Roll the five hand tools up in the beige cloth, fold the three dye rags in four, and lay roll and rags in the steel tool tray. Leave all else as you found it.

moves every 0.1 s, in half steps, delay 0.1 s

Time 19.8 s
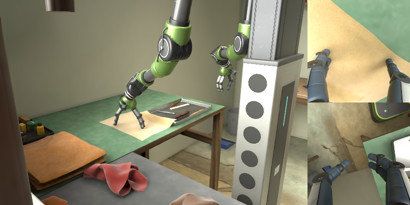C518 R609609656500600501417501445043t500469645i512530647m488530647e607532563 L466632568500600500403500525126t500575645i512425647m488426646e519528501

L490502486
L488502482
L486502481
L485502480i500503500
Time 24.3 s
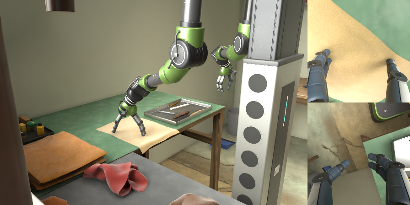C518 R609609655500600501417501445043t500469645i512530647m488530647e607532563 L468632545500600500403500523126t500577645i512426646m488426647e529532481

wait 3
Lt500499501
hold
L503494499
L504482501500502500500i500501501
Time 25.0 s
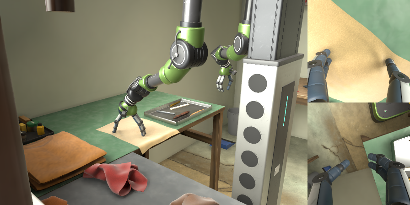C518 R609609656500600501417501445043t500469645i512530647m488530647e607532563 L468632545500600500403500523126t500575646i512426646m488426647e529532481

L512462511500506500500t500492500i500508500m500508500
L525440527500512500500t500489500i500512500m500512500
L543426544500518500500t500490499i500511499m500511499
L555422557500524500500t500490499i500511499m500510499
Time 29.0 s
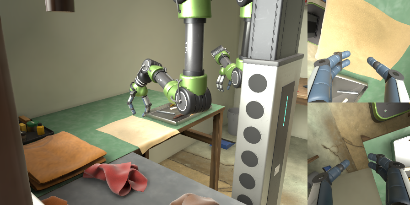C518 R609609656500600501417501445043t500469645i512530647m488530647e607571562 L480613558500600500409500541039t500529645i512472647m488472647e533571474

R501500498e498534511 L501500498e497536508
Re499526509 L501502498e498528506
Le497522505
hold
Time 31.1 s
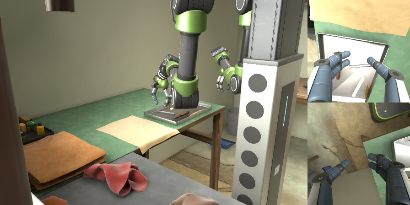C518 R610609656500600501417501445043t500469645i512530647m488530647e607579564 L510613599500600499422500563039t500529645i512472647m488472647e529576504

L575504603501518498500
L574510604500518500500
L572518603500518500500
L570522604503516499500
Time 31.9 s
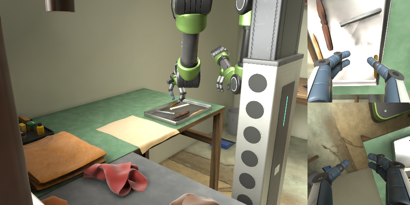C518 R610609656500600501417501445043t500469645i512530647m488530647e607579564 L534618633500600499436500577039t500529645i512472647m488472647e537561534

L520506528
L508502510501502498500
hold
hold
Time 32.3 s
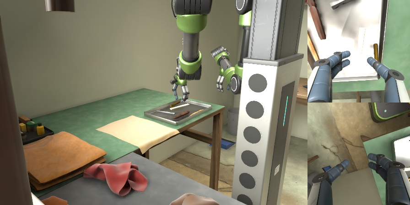C518 R610609656500600501417501445043t500469645i512530647m488530647e607579564 L538620640500600500438500579039t500529645i512472647m488472647e539556541

hold
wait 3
L498498499
hold
hold
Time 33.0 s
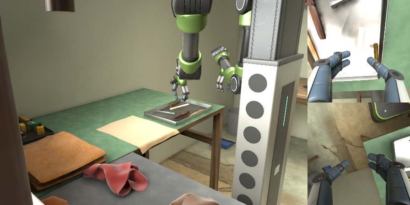C518 R610609656500600501417501445043t500469645i512530647m488530647e607579564 L538620641500600500439500579039t500529645i512472647m488472647e539556541

L499498497
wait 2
L499514497t500498500i500502500m500502500
L501532498502500501500t500492498i500507498m500506498
L503546499t500498499i500503499m500502499
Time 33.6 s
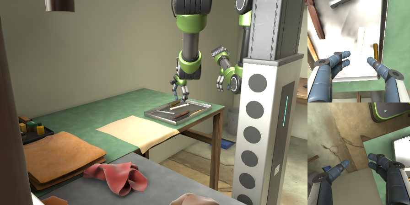C518 R610609656500600501417501445043t500469645i512530647m488530647e607579564 L538621641500600500439500579038t500528645i512473647m488473647e539556541

L504546498t500492498i500507498m500507498
L504532498t500502501i500499501m500499501
Li500498501
L501504498
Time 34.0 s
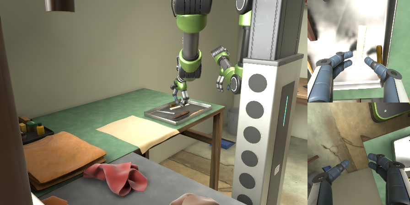C518 R610609656500600501417501445043t500469645i512530647m488530647e607579564 L539628641500600500439500579029t500523644i512477646m488477646e539554542

Lt500502501
hold
L499498497
hold
L499500497500498500500
L499502497
L499504497
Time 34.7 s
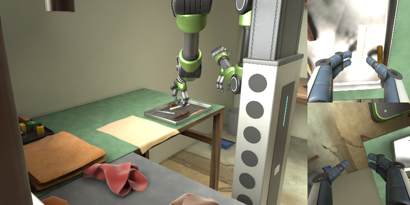C518 R610609656500600501417501445043t500469645i512530647m488530647e607579564 L539628641500600500439500579034t500526646i512475646m488475646e539554543

L499504497
L499504497
L499504497
L499504497
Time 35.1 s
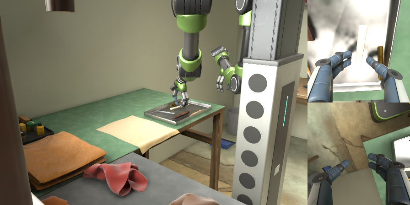C518 R610609656500600501417501445043t500469645i512530647m488530647e607579564 L539629641500600500438500579034t500526646i512475646m488475646e539554543

L499504497
L499504497
L499504497
L499504497
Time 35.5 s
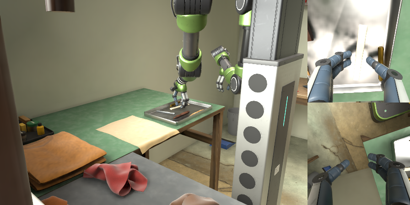C518 R610609656500600501417501445043t500469645i512530647m488530647e607579564 L538630641500600500438500578034t500526646i512475646m488475646e539553543

L501504496
L499498497
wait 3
Lt500501500
hold
L502498497t500497500i500503500m500503500
Lt500495500i500505500m500505500
hold
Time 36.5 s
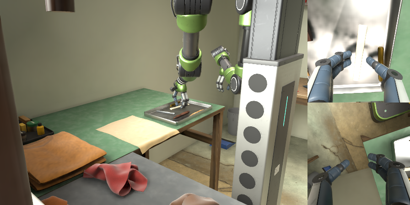C518 R610609656500600501417501445043t500469645i512530647m488530647e607579564 L538630641500600500438500578033t500526645i512475646m488475646e539553544

Lt500495500i500505500m500505500
Lt500495500i500505500m500505500
Lt500495500i500505500m500505500
Lt500495500i500505500m500505500
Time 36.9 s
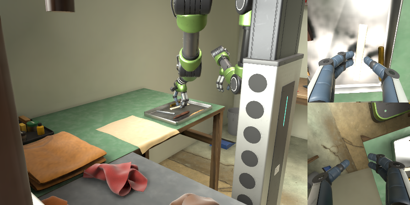C518 R610609656500600501417501445043t500469645i512530647m488530647e607579564 L539630641500600500438500578021t500519645i512481647m488481646e539553544

Lt500495500i500505500m500505500
Lt500500499i500502500m500500499
Lt500496498i500503499m500503499
Lt500492497i500505498m500506498
Lt500488496i500508497m500508497
Lt500489496
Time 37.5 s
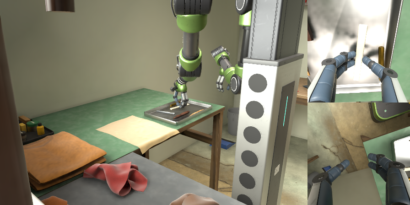C518 R610609656500600501417501445043t500469645i512530647m488530647e607579564 L539630641500600500438500578014t500516645i512485647m488485646e539553544

Li500508497m500508497
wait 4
L499494497
L499490497
L499484497
L499478497
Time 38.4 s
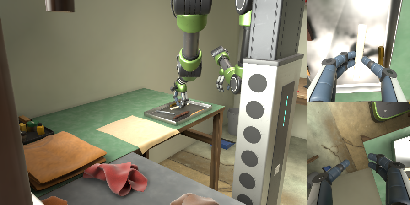C518 R610609656500600501417501445043t500469645i512530647m488530647e607579564 L539630641500600500438500579013t500515645i512485647m488485646e539553543

L499478497
L499480497
hold
hold
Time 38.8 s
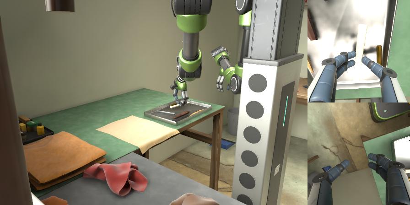C518 R610609656500600501417501445043t500469645i512530647m488530647e607579564 L538627641500600500438500578013t500515645i512485647m488485646e539554542

hold
hold
L497488491
L494478481
L484466460500498500500
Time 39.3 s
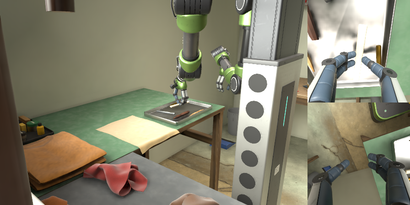C518 R610609656500600501417501445043t500469645i512530647m488530647e607579564 L538626641500600500438500579013t500515645i512485647m488485646e539555542

L474460439
L466466419
L460478402498496499500
L457490393
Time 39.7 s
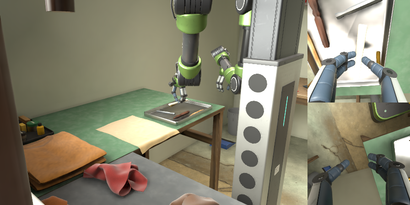C518 R610609656500600500417500445043t500469645i512530647m488530647e607579564 L535621633500600500437500578013t500515645i512485647m488485646e537562532

L457496390499496502500
L457498390499496502500
L457500390
L458500388498496499500
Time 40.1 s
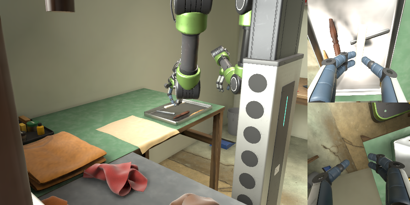C518 R610609656500600501417500445043t500469645i512530647m488530647e607579564 L528619615500600500436500576013t500515645i512485647m488485646e534572516

L458500388
L457498390500496500500
L457498390500496500500
L455498389499496502500
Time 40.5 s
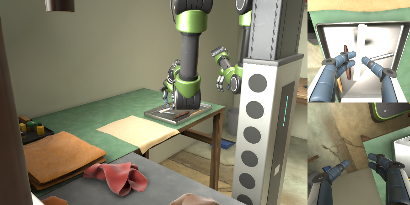C518 R610609656500600501417500445043t500469645i512530647m488530647e607579564 L520619598500600500434500575013t500515645i512485647m488485646e531577499

L457500390499496502500
L457500390499496502500
L457500390500496500500i500509496
L457498390498496499500
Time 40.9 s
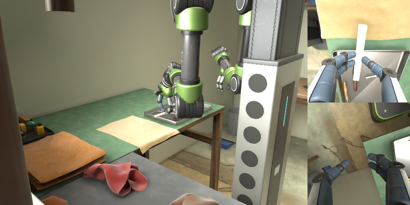C518 R610609656500600501417500445043t500469645i512530647m488530647e607579564 L513619580500600500432500574013t500515645i512485647m488485646e531579482

L457500390498496499500
L458500391500496500500
L458504391499496502500
L460512392499496502500
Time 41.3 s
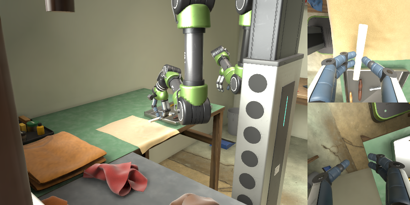C518 R610609656500600501417501445043t500469645i512530647m488530647e607579564 L505619562500600500431500572013t500515645i512486646m488485646e534578466

L462524396499496502500
L469538408
L474548424500496500500
L484548450
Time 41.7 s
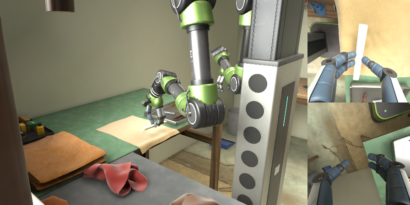C518 R609609655500600501417501445043t500469645i512530647m488530647e607579564 L499623545500600500429500571013t500515645i512486646m488485646e541575452

L492542473
L497526491
L499514494
hold
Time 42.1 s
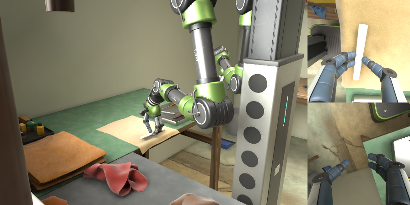C518 R610609655500600501417501445043t500469645i512530647m488530647e607579564 L497630539501600500428501570013t500515645i512486646m488485646e545573448

hold
hold
L501500498t500493498i500506498m500506498
Lt500498499i500502499m500502499
L500502500502500501500t500501500i500499500m500499500
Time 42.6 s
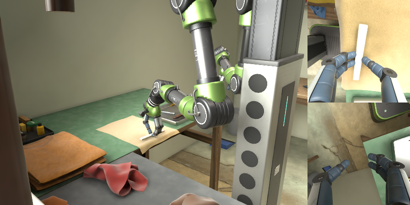C518 R609609655500600501417501445043t500469645i512530647m488530647e607579564 L497631538500600500428500570013t500515645i512486646m488485646e545573448

Lt500502500i500498500m500498500
Lt500503500i500497500m500496500
L503500499t500504500i500496500m500496500
Lt500506500i500494500m500495500
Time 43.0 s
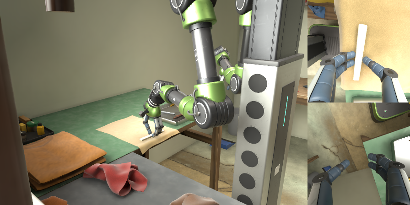C518 R609609655500600501417501445043t500469645i512530647m488530647e607579564 L496631539500600500428500570018t500518645i512483646m488483646e545573448

Lm500496500
hold
hold
hold
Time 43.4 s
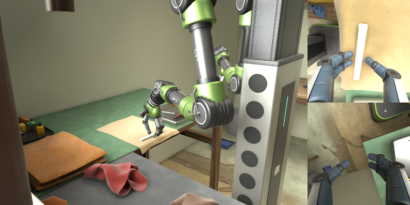C518 R609609655500600501417501445043t500469645i512530647m488530647e607579564 L497631539500600500428500570029t500524645i512478646m488478646e545573448

L500488500500502500500
L503476502
L512460518
L525454534
L541462560
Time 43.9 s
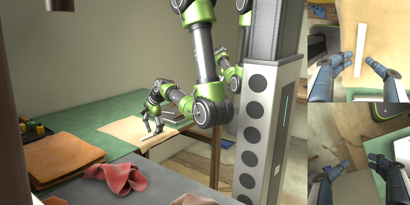C518 R609609655500600501417501445043t500469645i512530647m488530647e607579564 L497628540500600500429500570029t500524645i512478646m488477646e545573448

L555474582500498500500
L565486596
L571490602
L571492602500498500500
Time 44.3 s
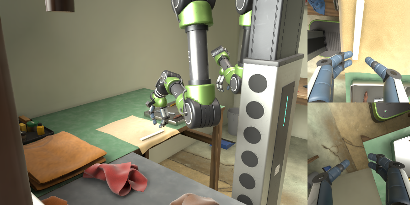C518 R609609655500600501417501445043t500469645i512530647m488530647e607579564 L505623551499600500428500570029t500524645i512478646m488477646e536576455

L572490603
L571490602
L571490602501498498500
L572490600
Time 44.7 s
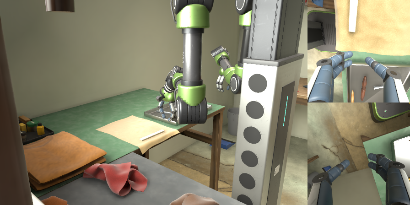C518 R609609656500600501417501445043t500469645i512530647m488530647e607579564 L517622569499600500428499569029t500524645i512478646m488477646e531579471

L571490602501498498500
L571492602
L569494601500498500500
L564500597
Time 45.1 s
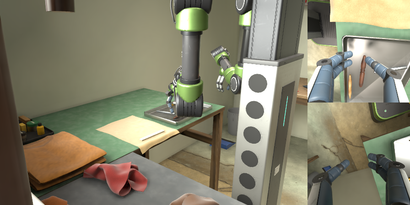C518 R610609656500600501417501445043t500469645i512530647m488530647e607579564 L529621586499600500427500568029t500524645i512478646m488477646e532579489

L559506591
L545508572
L530508552
L515504527
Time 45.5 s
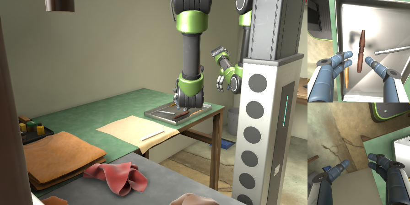C518 R610609656500600501417501445043t500469645i512530647m488530647e607579564 L539622601499600499427500568029t500524645i512478646m488477646e536576505

hold
L503500499
hold
hold
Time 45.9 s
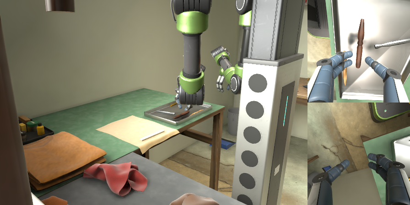C518 R610609656500600501417501445043t500469645i512530647m488530647e607579564 L541622605499600500427500568029t500524645i512478646m488477646e537574509

hold
L498506496
L496516495501498498500
L493528493
L493536493
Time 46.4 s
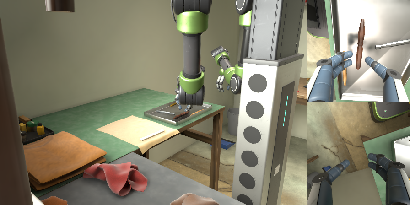C518 R610609656500600501417501445043t500469645i512530647m488530647e607579564 L540624605500600500426500568029t500524645i512478646m488477646e537575508

L495536494
L498530496
L499518497
hold
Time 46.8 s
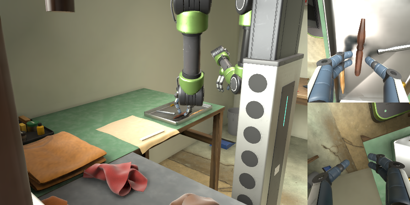C518 R610609656500600501417501445043t500469645i512530647m488530647e607579564 L539630604500600500426500567029t500524645i512478646m488477646e537575507

hold
hold
Lt500496500i500503500m500504500
Lt500495500i500504500
Lt500495500m500504500
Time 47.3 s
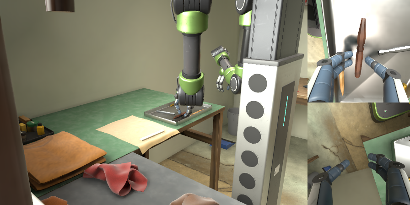C518 R610609656500600501417501445043t500469645i512530647m488530647e607579564 L539630604500600500426500567026t500522645i512479646m488479646e537575507

Lt500495500i500504500m500504500
Lt500495500i500504500m500504500
Lt500495500i500504500m500504500
Lt500495500i500504500m500505500
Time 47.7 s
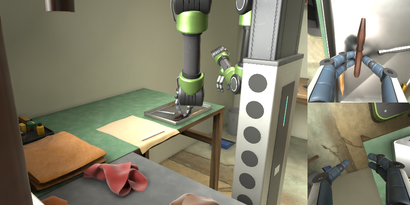C518 R610609656500600501417501445043t500469645i512530647m488530647e607579564 L540630604500600500426500567016t500516645i512483646m488483646e536575507

Lt500499500i500499500m500501500
Lt500496498i500502499m500503499
Lt500492496i500506498m500506497
Lt500489495i500509497m500508496
Lm500508497
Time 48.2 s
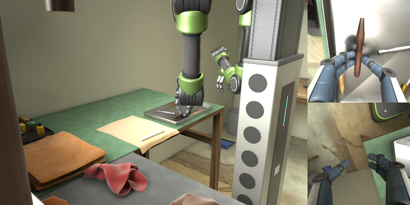C518 R610609656500600501417501445043t500469645i512530647m488530647e607579564 L540630604500600500426500567013t500514645i512484646m488484647e537575507

Lm500509497
hold
hold
L499488497
L496476495
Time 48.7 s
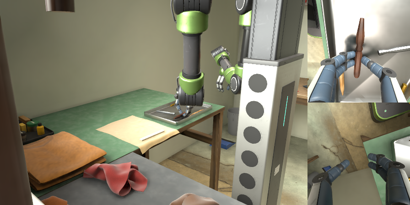C518 R610609656500600501417501445043t500469645i512530647m488530647e607579564 L540630604500600500426500567012t500514645i512484646m488484646e537575507

L485458483500498500500
L471446465
L454450447
L440462432
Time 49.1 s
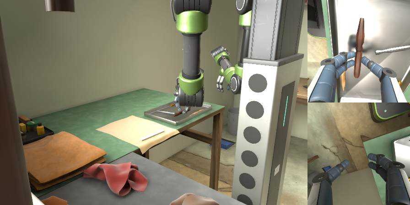C518 R610609656500600500417501445043t500469645i512530647m488530647e607579564 L538625602500600500426500567012t500514645i512484646m488484646e536576505

L431478424500502500500
L425490419
L424496416
L424498416499502502500
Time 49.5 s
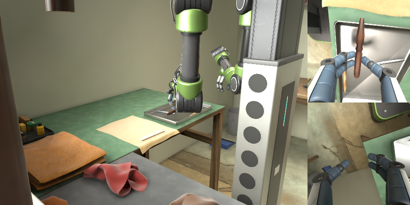C518 R610609656500600501417501445043t500469645i512530647m488530647e607579564 L527620591500600501426500567012t500514645i512484646m488484646e532578494

L424500416
L424500416499502502500
L424500416500502500500
L424498416500502500500
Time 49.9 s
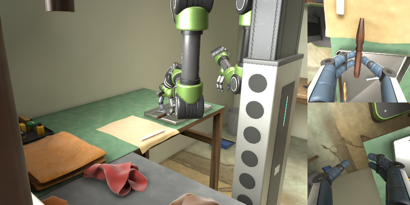C518 R610609656500600501417500445043t500469645i512530647m488530647e607579564 L514620577500600500427500568012t500514645i512484646m488484646e531579480

L424498416500502500500
L424500416
L426508417499502502500
L430518422t500492497i500509497
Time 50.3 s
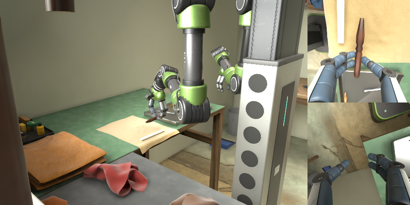C518 R610609656500600501417501445043t500469645i512530647m488530647e607579564 L501620564501600500427501569012t500514645i512484646m488484646e534579469

L440536435
L453550448
L471552468
L486544481
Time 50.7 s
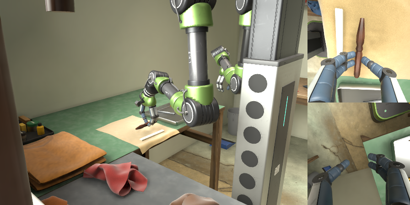C518 R609609655500600501417501445043t500469645i512530647m488530647e607579564 L491625553501600500428501569012t500514645i512485646m488485646e538578463

L497528493502500501500
hold
hold
hold
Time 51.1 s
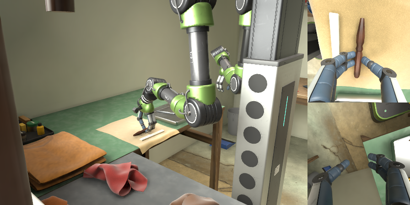C518 R609609656500600501417501445043t500469645i512530647m488530647e607579564 L489631551500600500428500569012t500514645i512485646m488485646e540577462

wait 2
Lt500494498i500507498m500506498
Lt500498499i500502499m500502499
Lt500501500i500499500m500499500
Lt500502500i500498500m500498500
